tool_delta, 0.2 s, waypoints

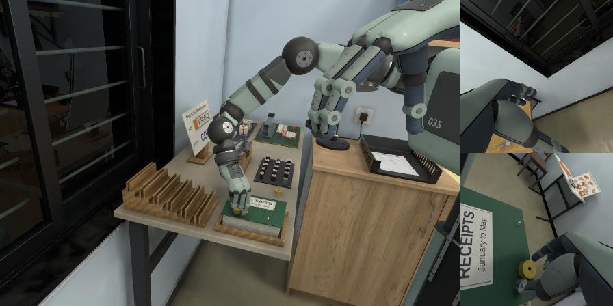R 55 427 629, 0 100 0, 48 0 -88, 22, tips 13 15 105, 13 63 105, 6 36 62, -8 34 55. L 132 70 253, 0 100 0, 99 0 15, 81, tips 13 10 103, 18 -89 104, 3 -89 105, -11 -90 102. Base. Camera 1315, 3 40 92, 100 -8 0

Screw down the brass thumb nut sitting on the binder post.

R501498500500500394493t500505500i500496500m500500499r500500500 L500501500 B500500500
